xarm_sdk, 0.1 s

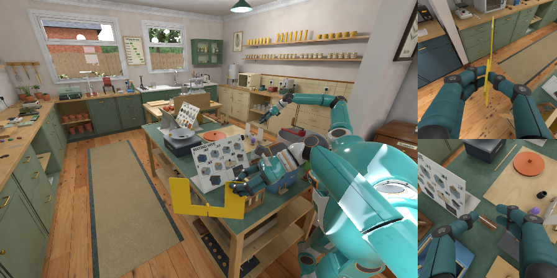R 441 -517 356, 64 -2 -77, -3 -100 1, 30, tips 0 -24 146, 12 23 146, -12 23 146. L 486 360 443, 80 23 -56, 26 -97 -3, 0, tips 0 7 145, 12 -7 146, -12 -6 146. Base. Camera 432 773 792, 28 -86 -43, -95 -31 -1
right.set_servo_cartesian([441.3, -517.0, 355.7, 179.4, -39.8, -1.2])
right.set_gripper_position(204)
right.move_thumb(0.0, -24.1, 145.7)
right.move_index(11.5, 23.3, 146.4)
right.move_middle(-11.5, 23.2, 146.4)
left.set_servo_cartesian([485.8, 360.2, 443.1, -176.6, -55.9, 12.2])
left.set_gripper_position(0)
left.move_thumb(0.0, 7.0, 144.6)
left.move_index(11.5, -6.6, 145.6)
left.move_middle(-11.5, -6.3, 146.4)
base.move(0.0, 0.0, 0.0)

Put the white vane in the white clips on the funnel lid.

right.set_servo_cartesian([443.5, -569.7, 340.7, 178.5, -39.6, -7.7])
right.set_gripper_position(205)
right.move_thumb(0.0, -23.8, 145.8)
right.move_index(11.5, 22.5, 147.2)
right.move_middle(-11.5, 23.4, 147.1)
left.set_servo_cartesian([485.8, 360.3, 442.5, -176.6, -55.9, 12.2])
left.move_thumb(0.0, -22.2, 125.5)
left.move_index(11.5, 19.3, 129.6)
left.move_middle(-11.5, 18.6, 133.1)
base.move(-0.2, 0.2, 0.0)
